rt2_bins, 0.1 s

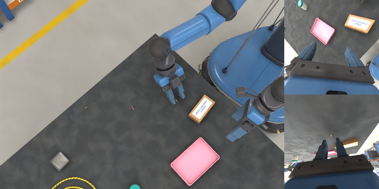R 613 -194 36, 18 55 -82, -95 31 0, 30. L 602 26 121, 54 -20 -82, -84 -24 -49, 94. Base. Camera 1028 -20 1312, -25 -21 -94, -63 78 0

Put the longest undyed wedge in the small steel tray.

0 128 128 127 128 128 128 175 128 128 128 128 128 128 0 128 128 128
